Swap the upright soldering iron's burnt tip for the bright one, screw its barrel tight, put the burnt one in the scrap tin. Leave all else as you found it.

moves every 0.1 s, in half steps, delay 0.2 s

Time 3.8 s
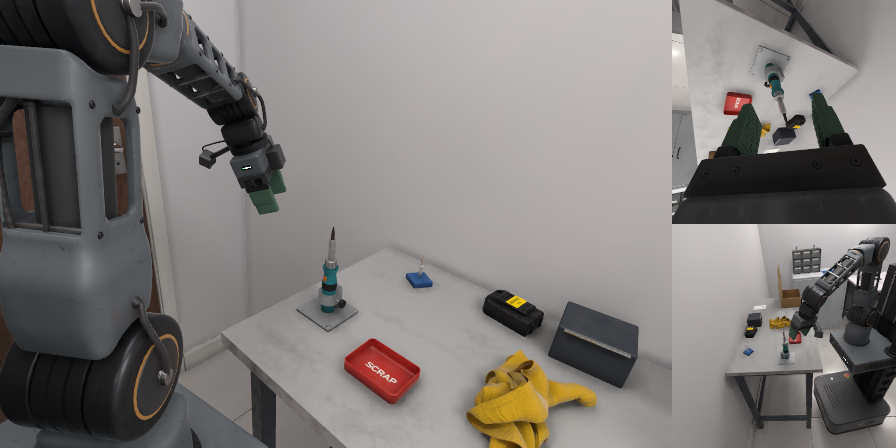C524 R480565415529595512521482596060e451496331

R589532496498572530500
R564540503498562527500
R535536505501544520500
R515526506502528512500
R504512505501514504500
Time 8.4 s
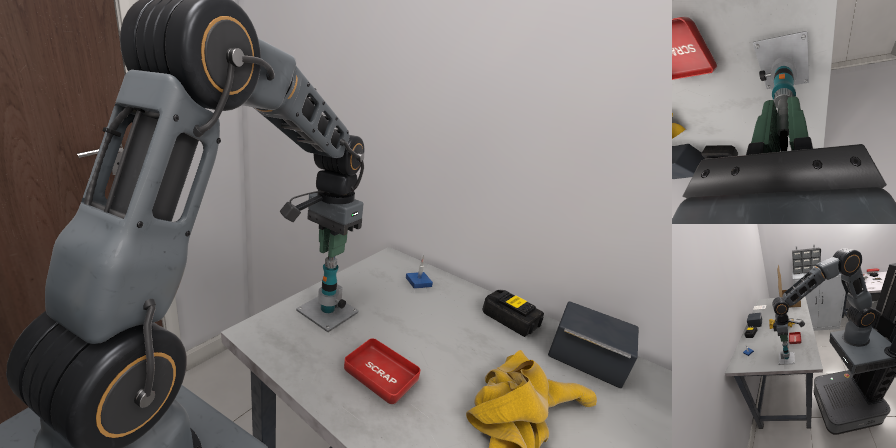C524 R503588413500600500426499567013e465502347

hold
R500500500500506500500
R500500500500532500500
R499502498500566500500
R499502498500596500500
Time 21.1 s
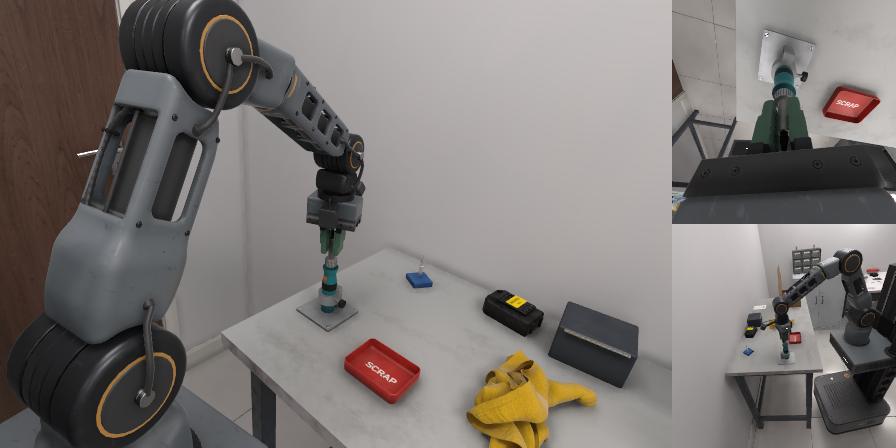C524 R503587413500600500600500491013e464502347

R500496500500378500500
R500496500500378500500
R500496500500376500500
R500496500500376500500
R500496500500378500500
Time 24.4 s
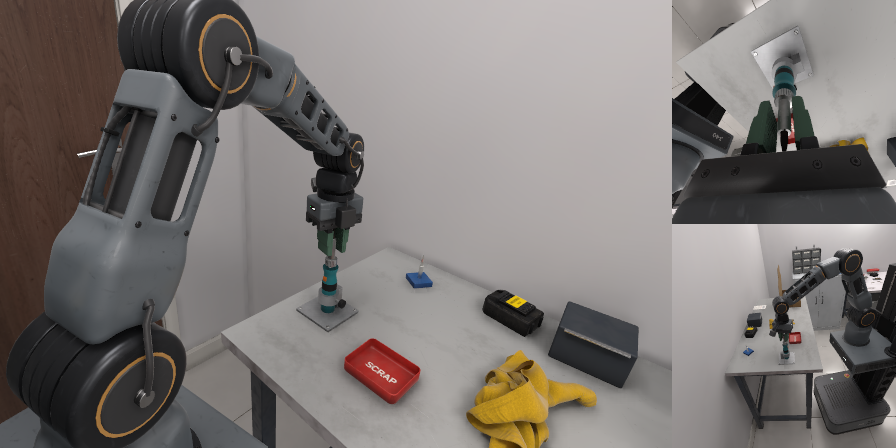C524 R503587413500600501594499535021e464502346

R500500500500622500500
R500500500501624502500
R500500500501624502500
R500500500500622500500
R500498500500620500500
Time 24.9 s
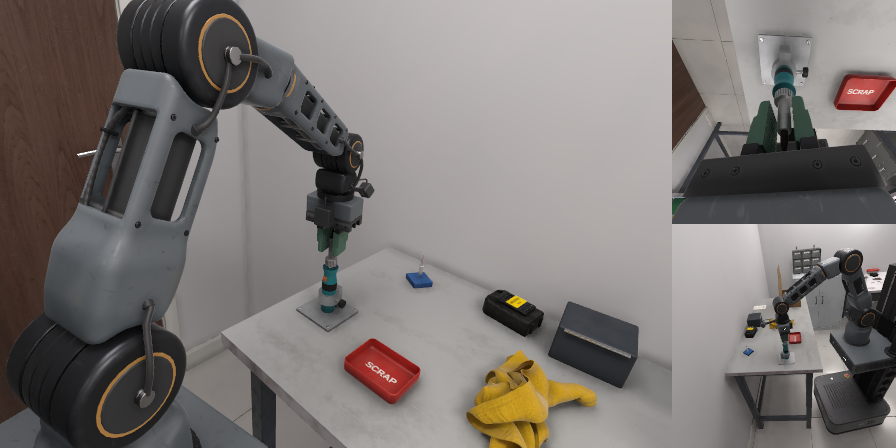C524 R503587413500600501573501432021e464502347

R500498500500622500500
R500500500500622500500
R500500500500622500500
R500500500501622502500
R500500500501624502500
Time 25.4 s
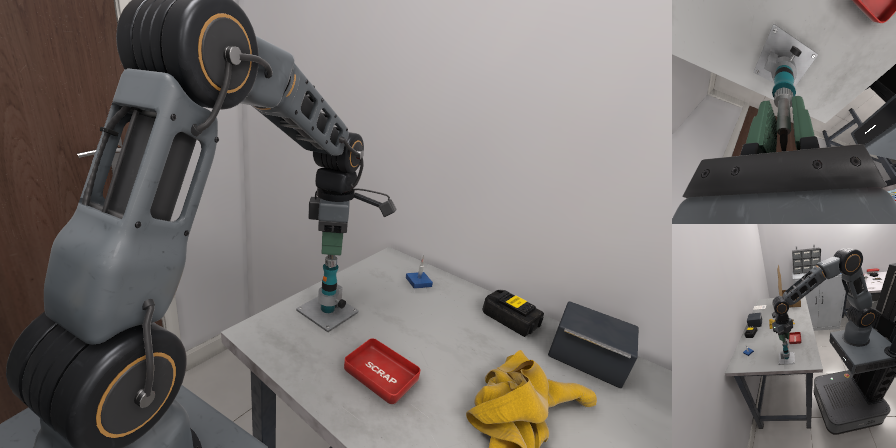C524 R503587413500600501473501404021e464502347

R500500500500624500500
R500500500500622500500
R500500500500618500500
R502500499500606500500
R500500500500588500479
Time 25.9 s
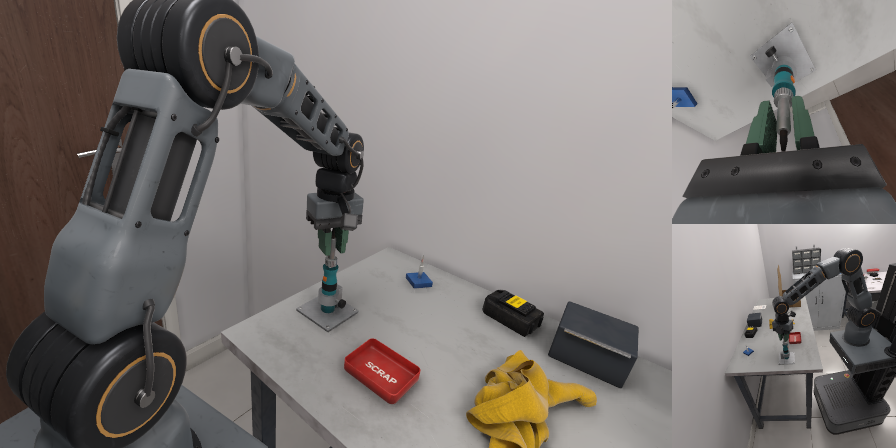C524 R503587413500600501402500480021e464502347

R500500500500552500500
hold
hold
hold
hold
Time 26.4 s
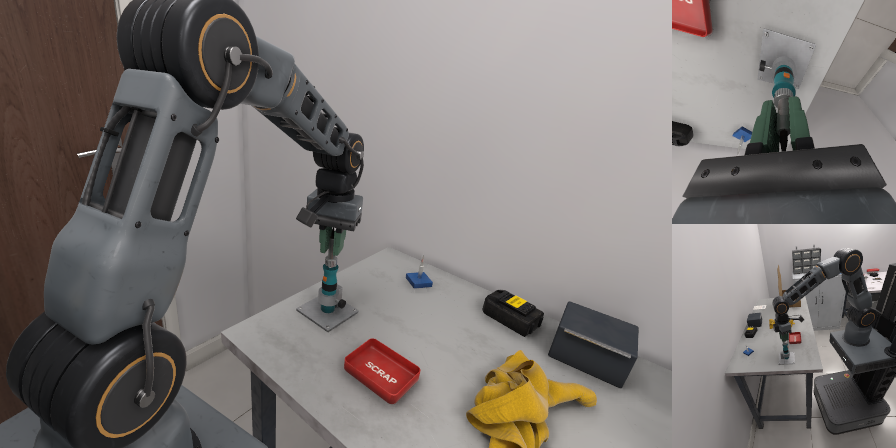C524 R503587413500600501405500531014e464502347

R500500500500494500500
R500500500500466500500
R500500500500434500500
R500500500500406500500
R500500500500388500500
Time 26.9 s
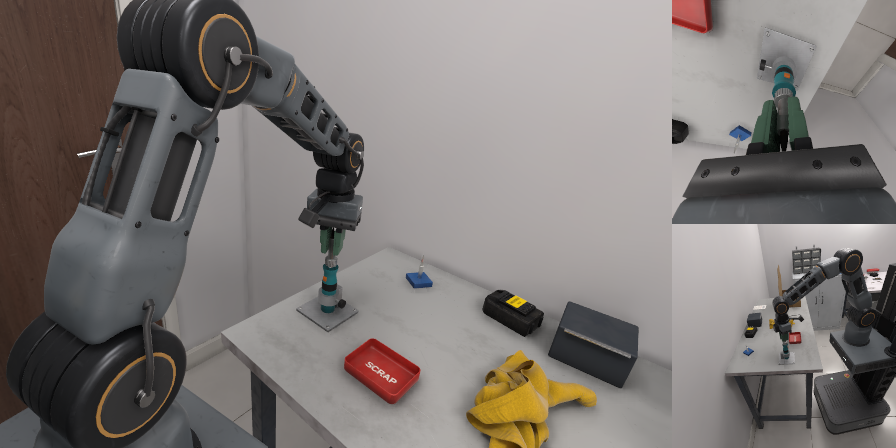C524 R503587413500600501401500516013e464502347

R500498500500380500500
R500498500500378500500
R500498500500378500500
R500498500500378500500
R500498500500378500500
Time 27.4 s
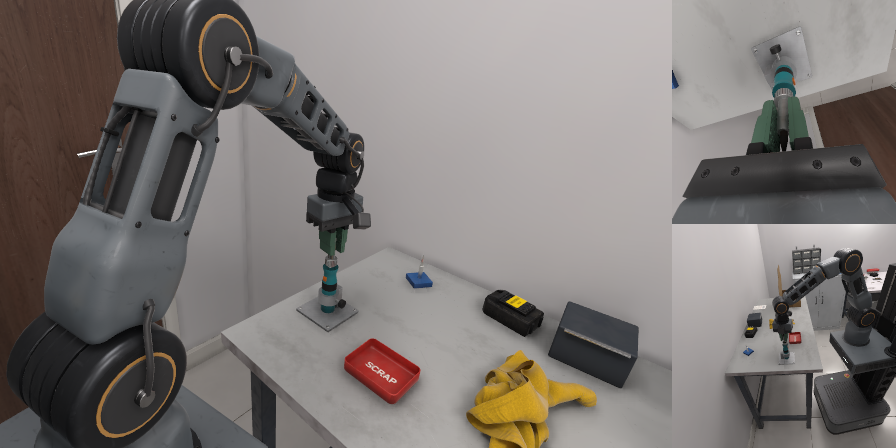C524 R503587413500600501435501424013e464502347

R500498500500378500500
R500498500500376500500
R500498500500378500500
R500498500500378500500
R500498500500378500500
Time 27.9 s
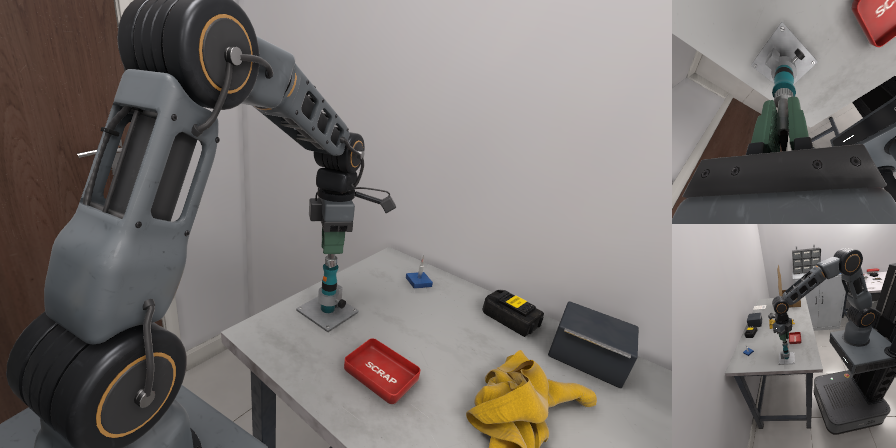C524 R503587413500600501538501407013e464502347

R500498500500378500500
R500496500502378499500
R500496500502378499500
R500496500500378500500
R500496500500376500500
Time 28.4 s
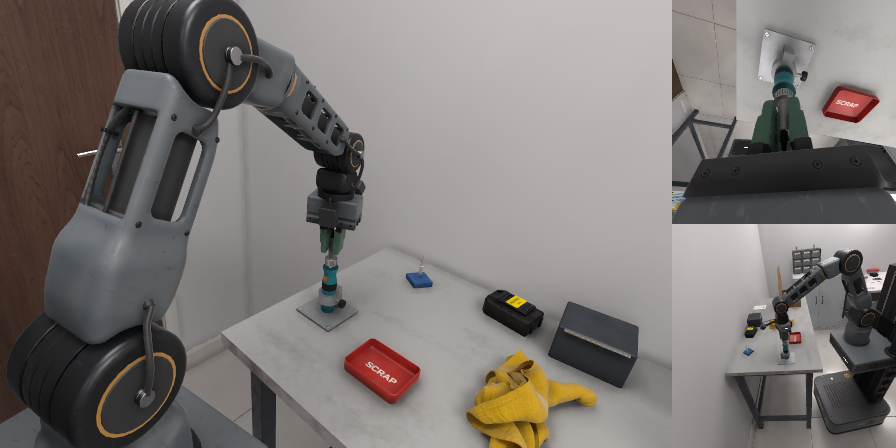C524 R503587413500600501600500491013e464502346

R500496500500378500500
R500496500500378500500
R500496500500378500500
R500496500500376500500
R500496500500378500500
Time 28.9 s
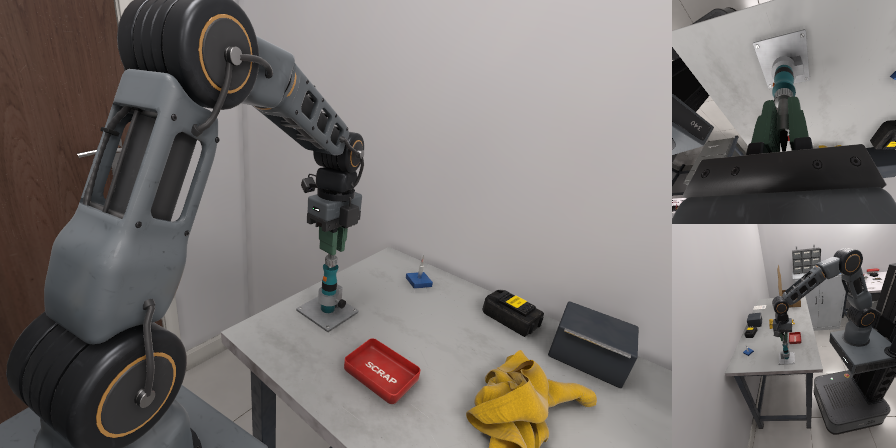C524 R503587413500600500553500585013e464502347

R500496500500378500500
R500496500500380500500
R500496500500392500500
R500496500500414500500
R500500500500450500500
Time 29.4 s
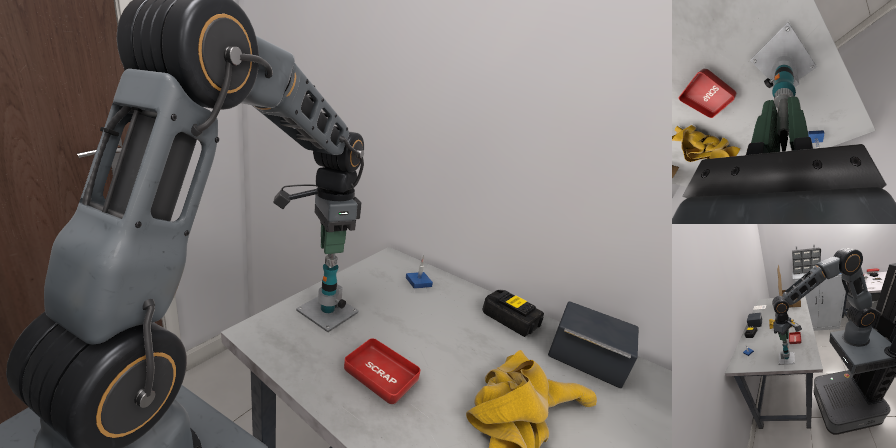C524 R503586413500600501450500587013e464502346

R500500500500480500500
hold
hold
R499496498
R499490498
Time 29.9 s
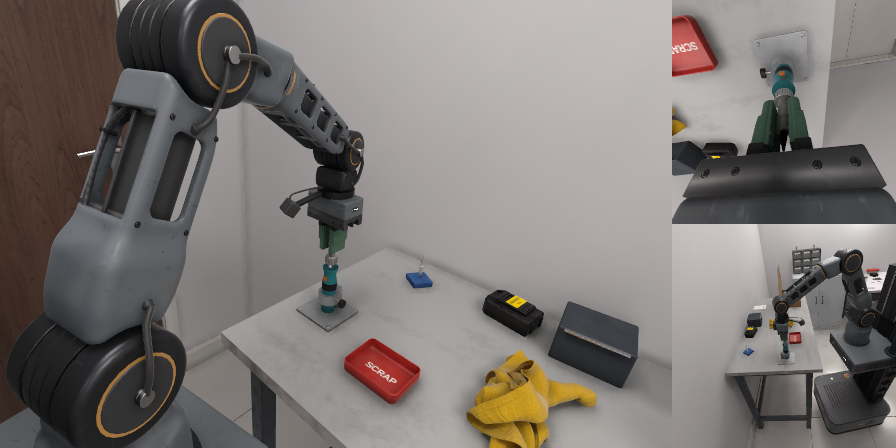C524 R503586413500600501426500567013e464502346

R500476500500502500500
R501464502500506500500
R501448502500522500500
R500436500500542500500
R500432500500560500500
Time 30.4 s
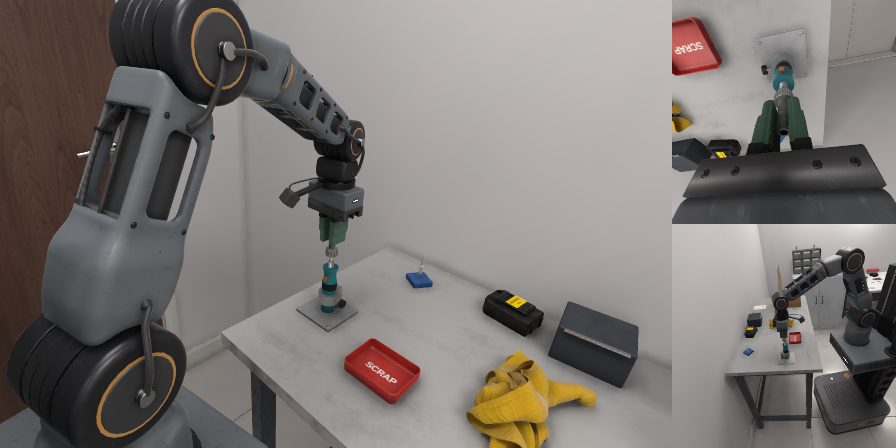C524 R503579413500600501431500572013e463501344

R500436500500570500500
R500450500500560500500
R500466500500542500500
R501484502500520500500
hold
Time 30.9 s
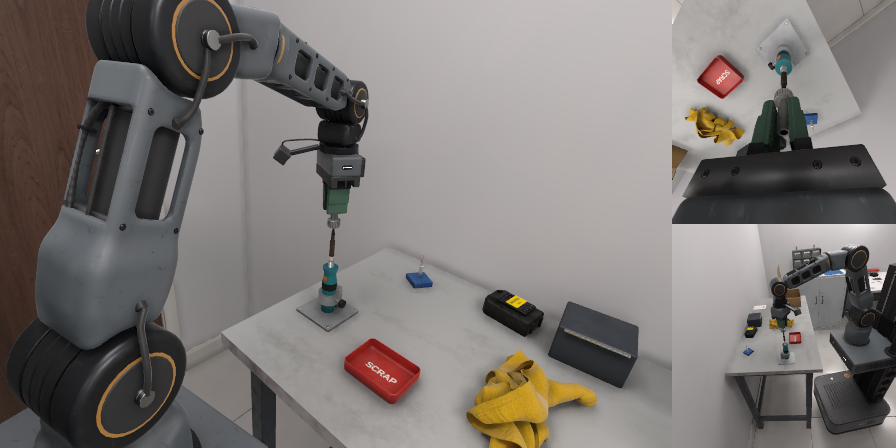C524 R503564413500600501474499597013e461499341

hold
hold
R491502489500518500500
R481504479500542500500
R466506463500572500500
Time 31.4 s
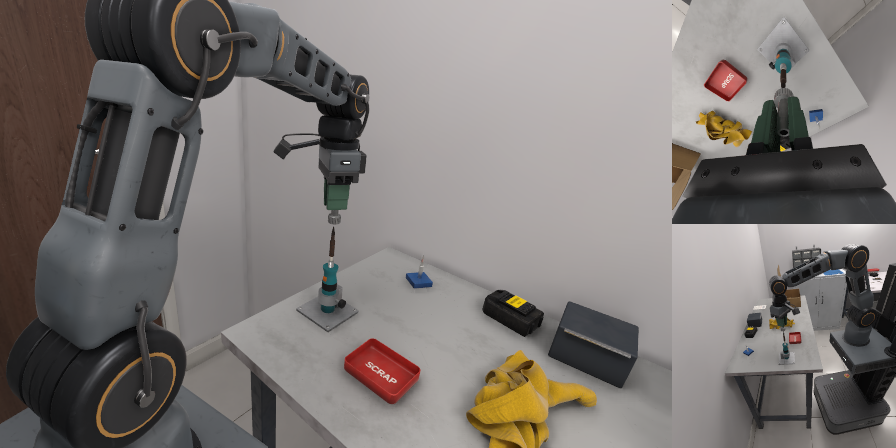C524 R502564412500600501481499598013e461499340

R454510452501596502500
R449516446501610502500
R450524447498614501500
R457544455498614501500
R466564463498612501500
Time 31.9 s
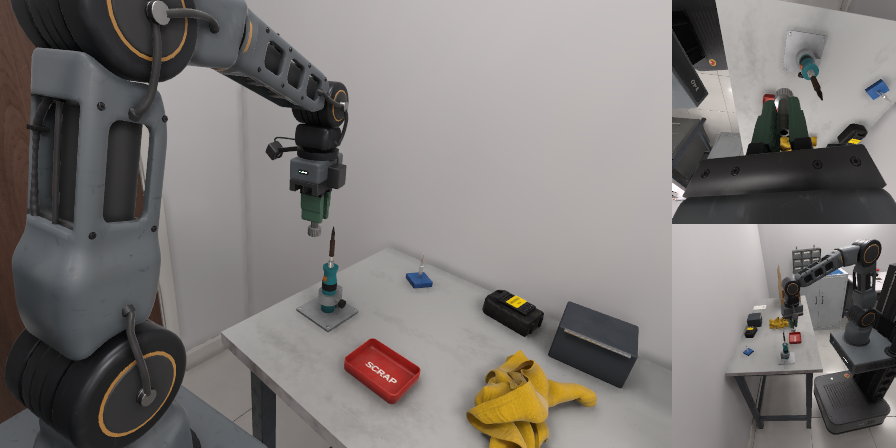C524 R491568400500600501560499580013e453495329

R479588476500604500500
R487604487500594500500
R495612494500584500500
R498614497500580500500
R500610500501572502500
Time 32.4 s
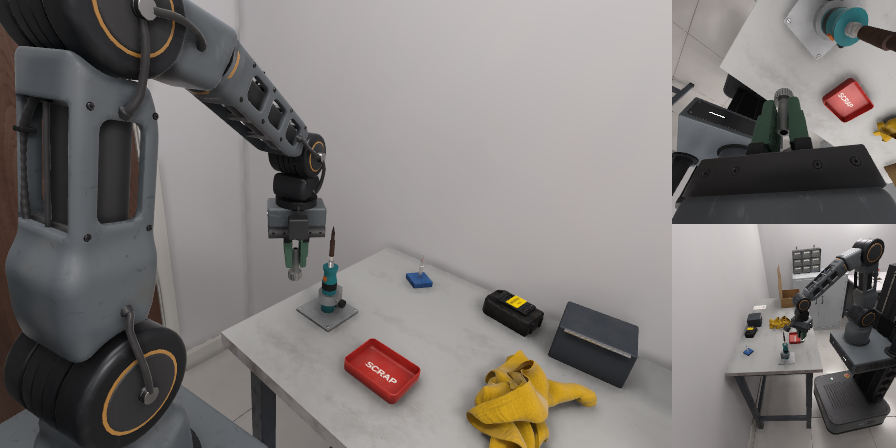C524 R486591395500600500600500503013e454496332

R500600500501564502500
R500576500500544500500
R500552500500524500500
R500530500500510500500
R500516497502504499512
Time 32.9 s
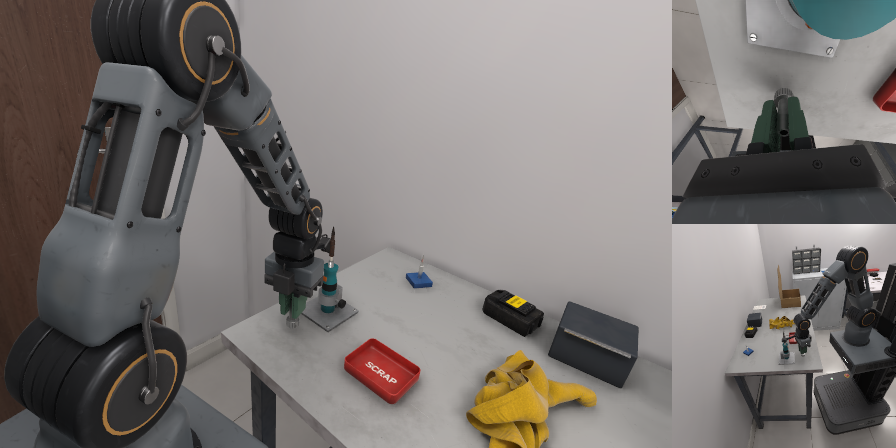C524 R486615395499600500590501456013e461501346

hold
R500502500
hold
hold
hold
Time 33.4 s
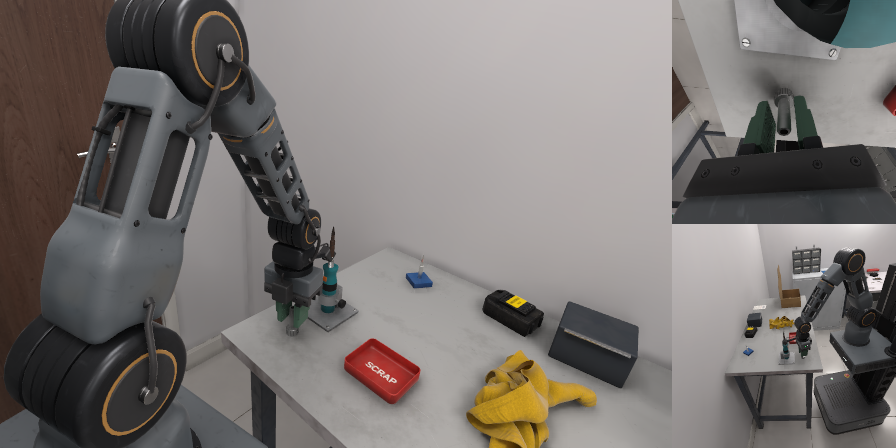C524 R486617395500600501589500455025e462502347

R500486500500502500511
R501468502503504498500
R505444506511510494500
R507428512518516491500
R515418522526524484500
R521418529531532478500
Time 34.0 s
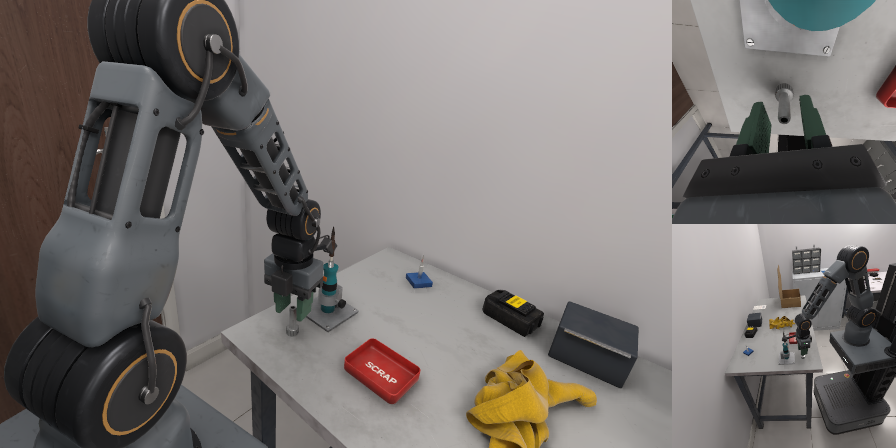C524 R487608396503600506587500451036e458498338

R526428536534538473500
R528438539534538468500
R527446537531536468500
R526454533526532472500
R519466523518524478500
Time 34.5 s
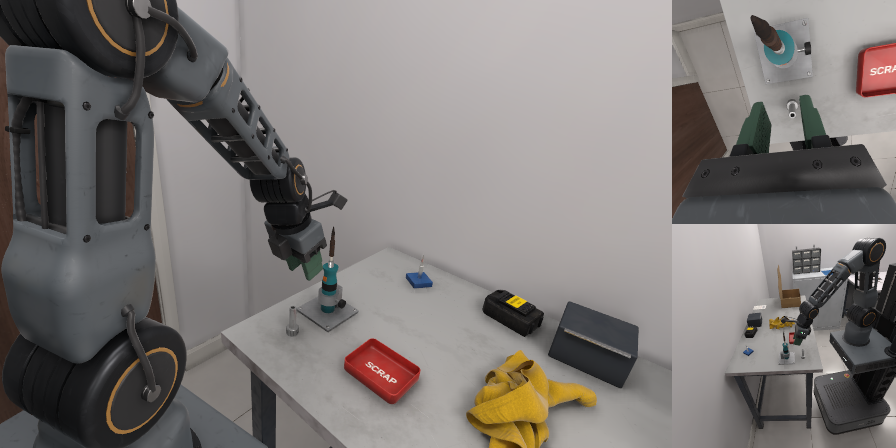C524 R493588405534589529566499425036e451495327

R512478516512516486500
R506490508507508492500
hold
R502500499
hold
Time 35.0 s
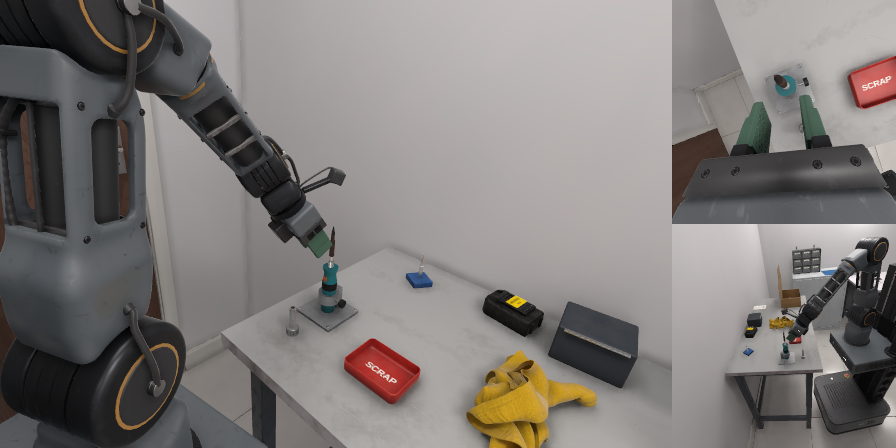C524 R496583408548581533556500417036e450495326

hold
R504500502500500500488
R511502507
R521502514
R531502519
R536502523
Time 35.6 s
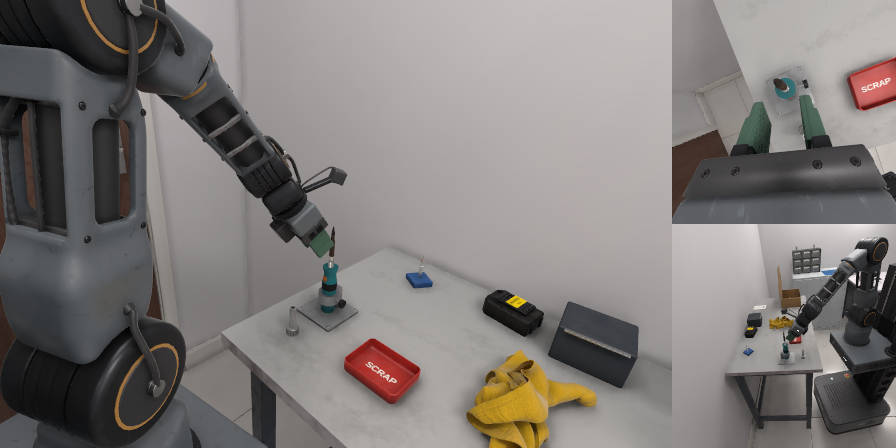C524 R498583409548581533556500417032e451495328

R533504522
R525502516
R516500510
R508500504
hold
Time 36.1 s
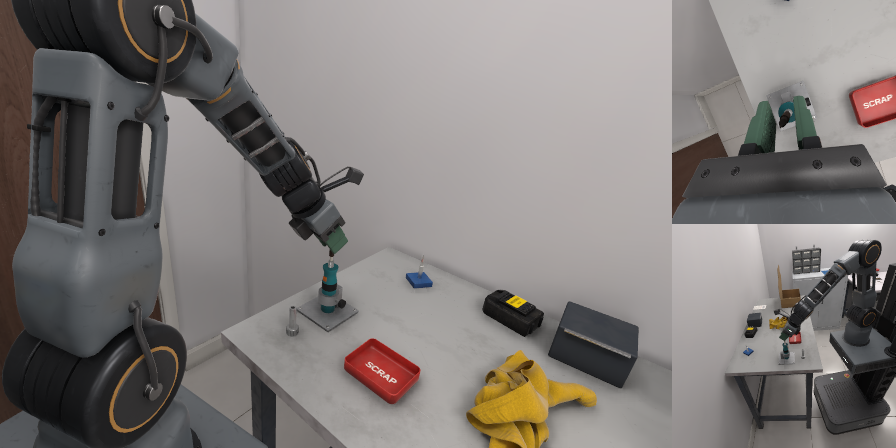C524 R506584414548581533556500417024e454496334

hold
R500498500500500500476
hold
hold
hold
hold
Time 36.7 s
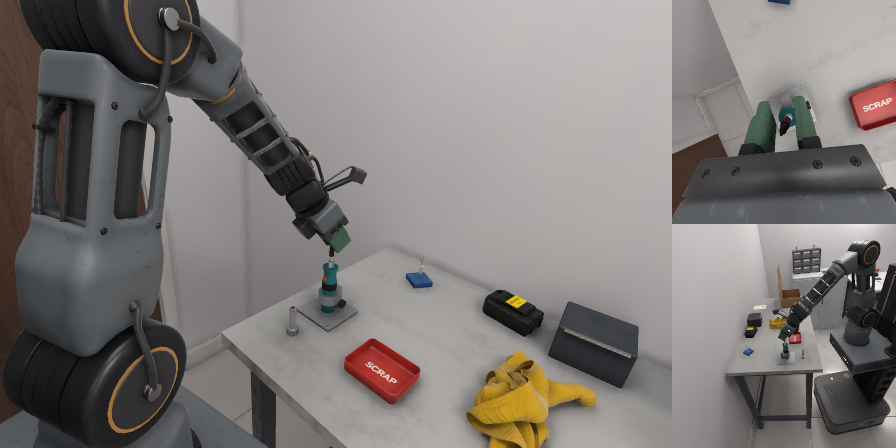C524 R506584415548581533556500417024e454496334

hold
hold
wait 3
R500496500
R500488500
R500478500
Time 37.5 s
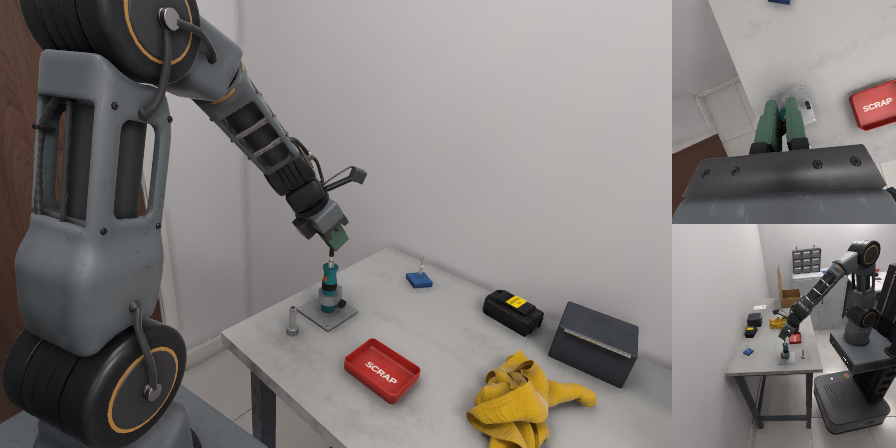C524 R506583415548581533556500417009e454496334

R500468500
R500462500
R500460500
R500468500
R500478500
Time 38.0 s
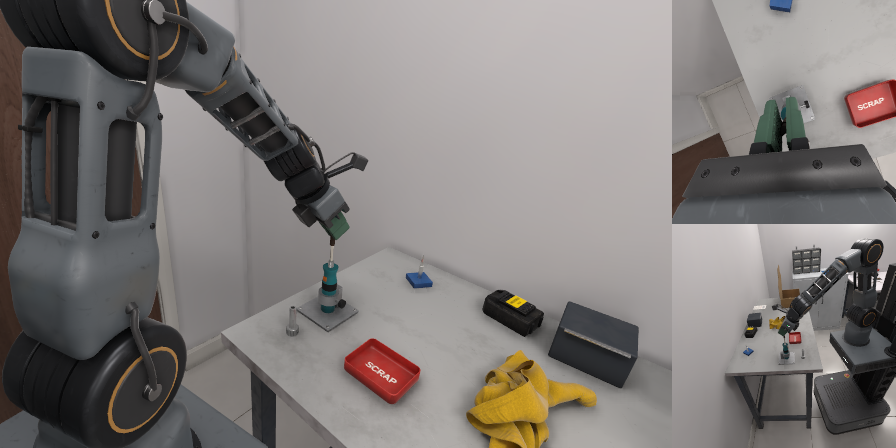C524 R506574414548581533556500417009e453495330

hold
hold
hold
R519504495500504500500
R540508486500508500500
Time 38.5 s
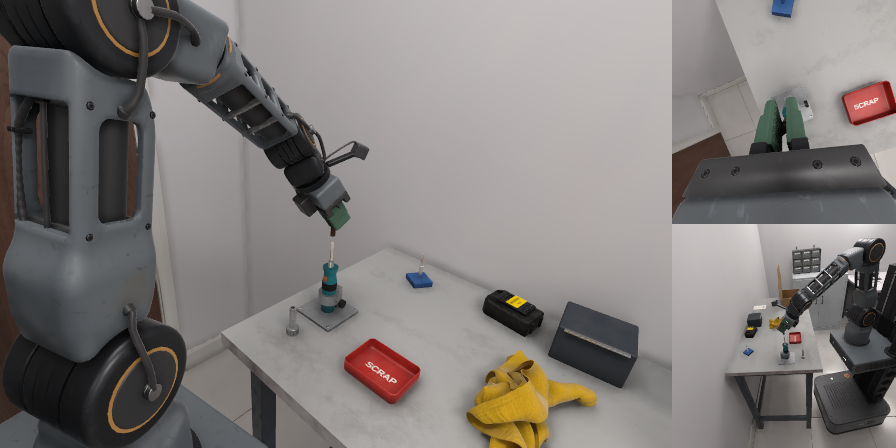C524 R506572414548581533556500417009e452495329

R569514478500512500500
R593520469500516500500
R608524465500520500500
R611526466500520500500
R608534465500520500500
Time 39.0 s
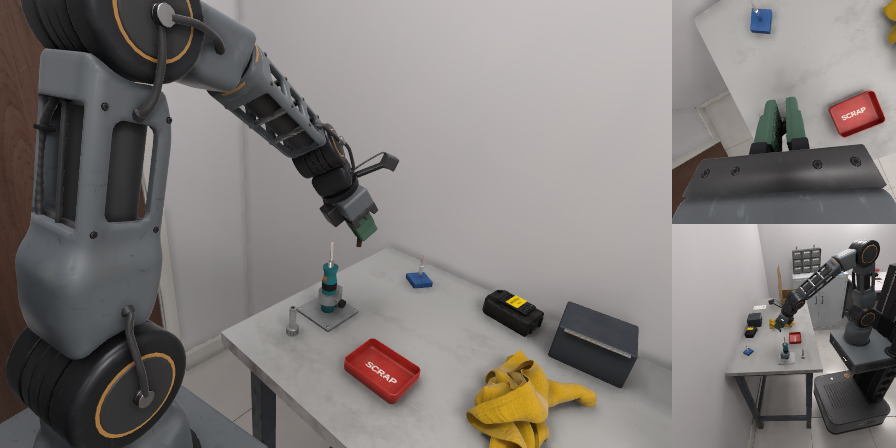C524 R528577408552582526544500410009e458497333

R603546466500520500500
R590564469499518498500
R577580475499516498500
R556594481500514500500
R542604485500512500500
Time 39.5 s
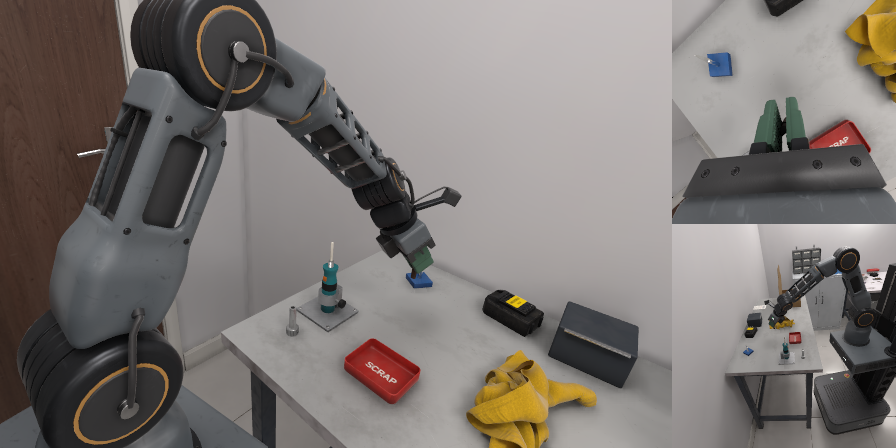C524 R550590400555582517531500405009e473503343

R525602490502510499500
R513592494502508499500
R504570499500504500500
R500546500
R500524500
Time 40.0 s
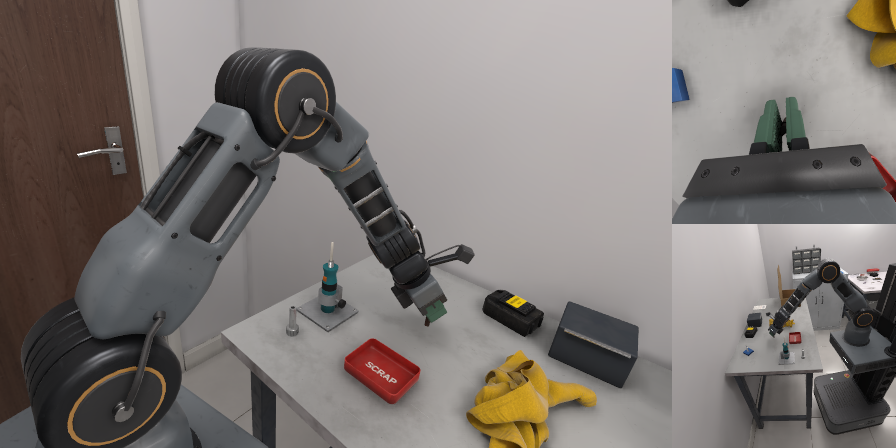C524 R557614398556582513523500403009e485513352

R500512500500500500513
R500504500
hold
hold
hold
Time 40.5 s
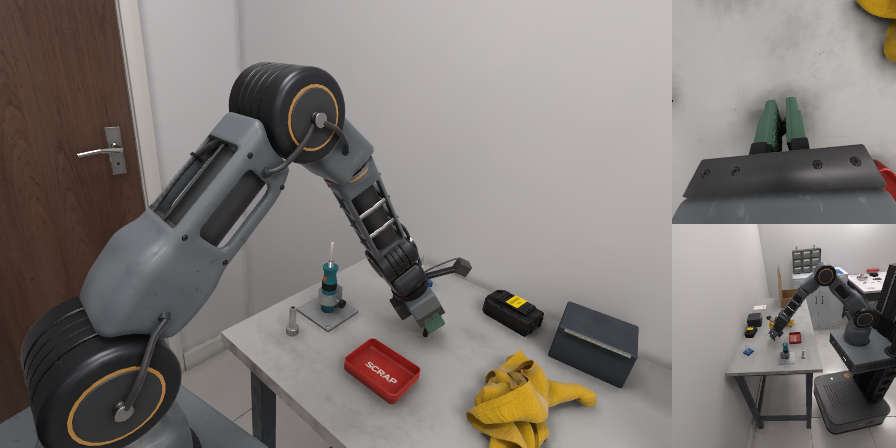C524 R557618398556582513523500403012e486515353

hold
hold
hold
hold
hold
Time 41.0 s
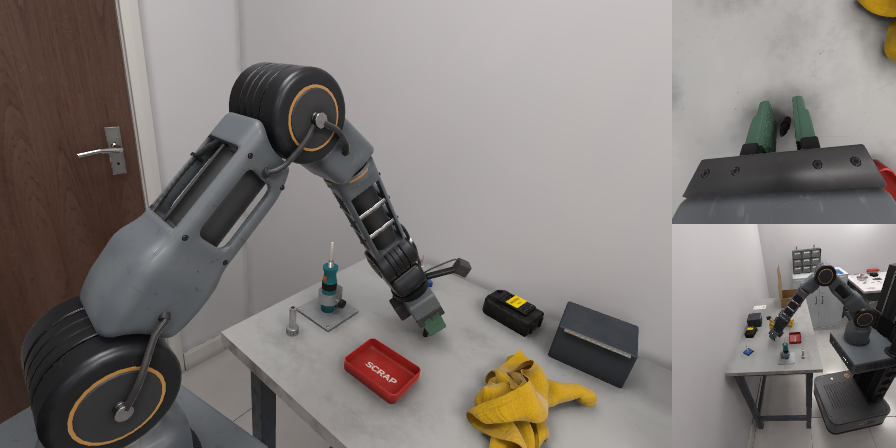C524 R556618398556582513523500403022e486515353

R498486501500500500523
R496470501
R494444502500498500500
R492428506
R492428529500494497500
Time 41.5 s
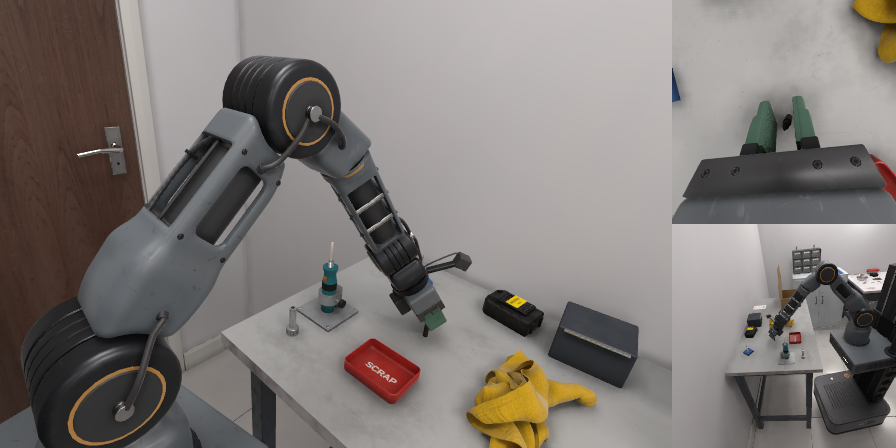C524 R556610398556582513523500403031e484512351

R495444555502492496500
R502468586502488496500
R505490606502486496500
R507504617501484494500
R505506619501484494500
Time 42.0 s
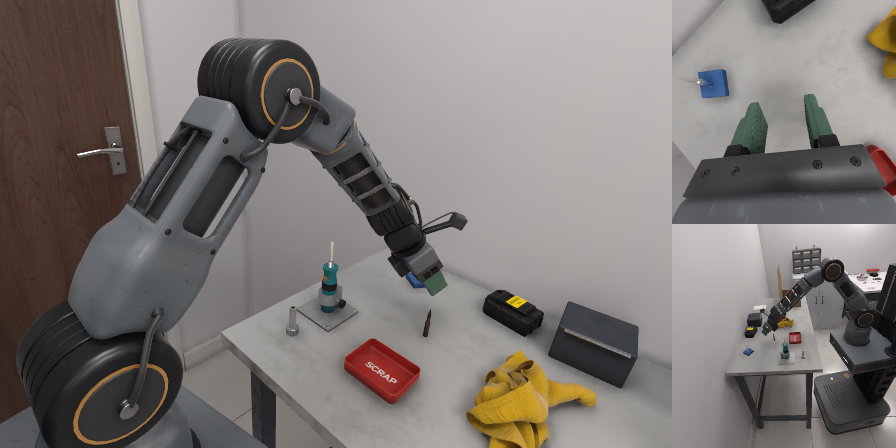C524 R555600415557580519531500405045e480512354

R505506616502486496500
R505506606503486495500
R505506580502488496500
R504504553503492498500
R503502526
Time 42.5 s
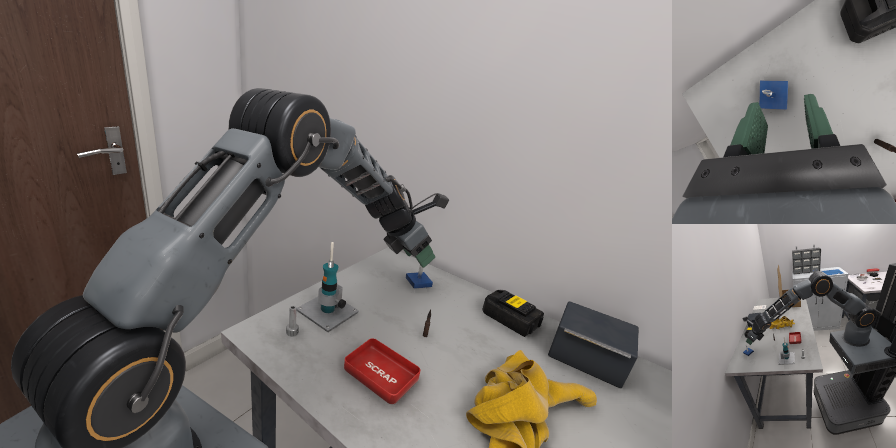C524 R556601442557578527543499410045e483525368

R502500509
hold
hold
R506508501500500500481
R511518504
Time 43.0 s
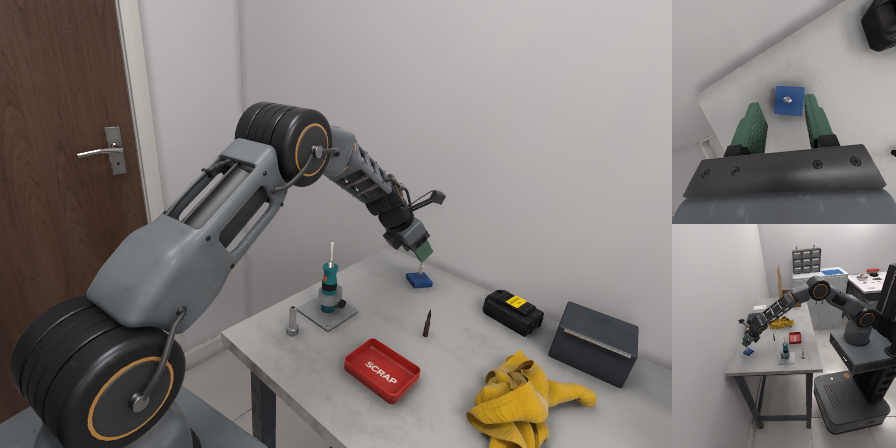C524 R557601446557577528544500410045e484527369

R520534509
R527542512
R526544510
R522538508
R513526507
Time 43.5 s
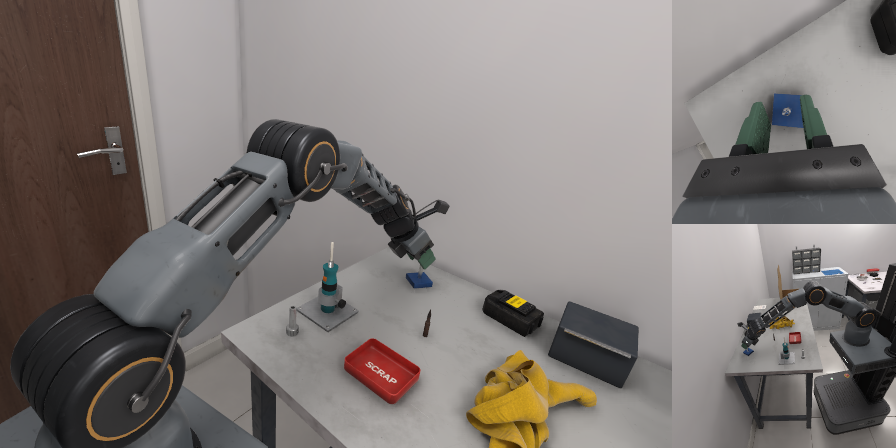C524 R562610448557577528544500410028e488535373

R508516504
R504508502
hold
R500500500
R499498498500500500474
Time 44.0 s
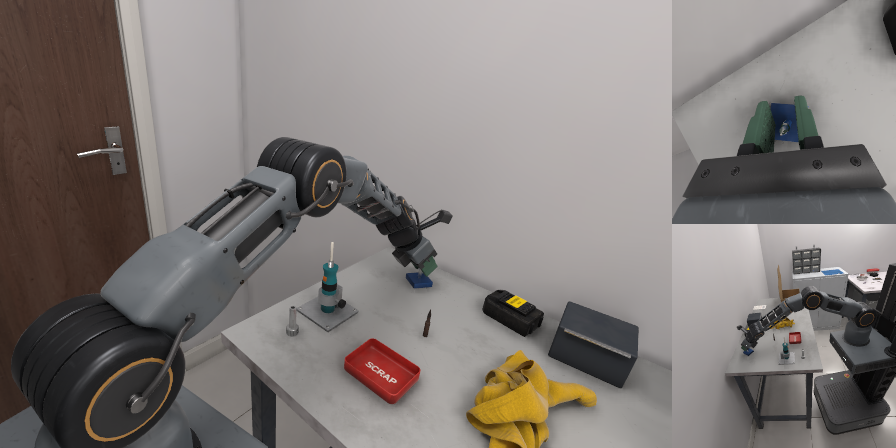C524 R564614449557577528544500410026e490539374

hold
R500500500
hold
hold
hold
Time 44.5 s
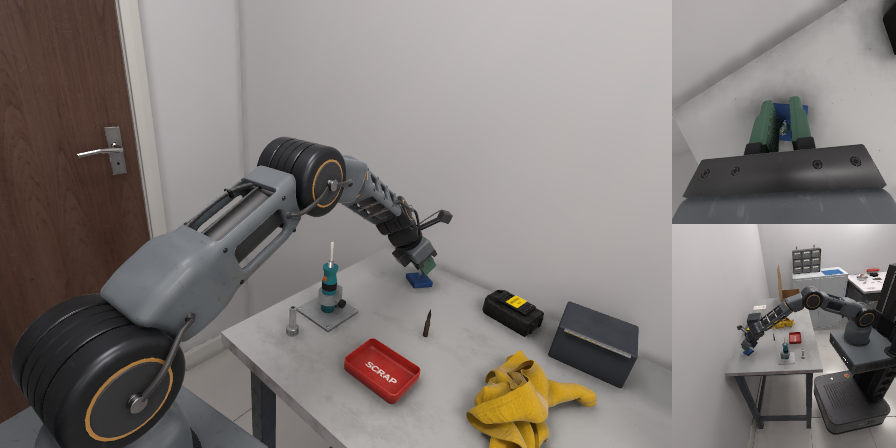C524 R564614449557577528544500410010e490539374

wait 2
R500494500
R500486500
R500470500
R500460500
R500462500
